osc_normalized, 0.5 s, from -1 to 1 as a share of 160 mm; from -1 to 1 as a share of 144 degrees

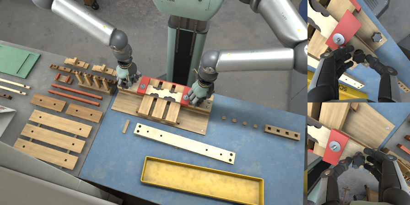R 369 -186 91, -1 0 -100, 56 -83 -1, 36, tips 0 -26 145, 23 21 146, 0 27 147, -23 19 146. L 371 160 94, 1 0 -100, -62 79 0, 36, tips 0 27 145, 23 -20 145, 0 -27 147, -23 -20 145. Base. Camera 898 126 1064, -42 -15 -90, -29 96 -3

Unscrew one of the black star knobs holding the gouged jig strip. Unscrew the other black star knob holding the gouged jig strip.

[0.002, 0.001, 0.003, -0.003, 0.002, -0.436, 0.41, 0.000, 0.009, 0.000, 0.000, 0.000, 0.000, 0.000, -0.021, 0.000, 0.000, 0.011, 0.000, 0.003, 0.000, 0.000, 0.003, 0.000, -0.437, 0.38, 0.000, 0.000, 0.000, 0.000, -0.016, 0.007, 0.000, 0.007, 0.000, 0.000, -0.016, 0.007, 0.000, 0.000, 0.000]
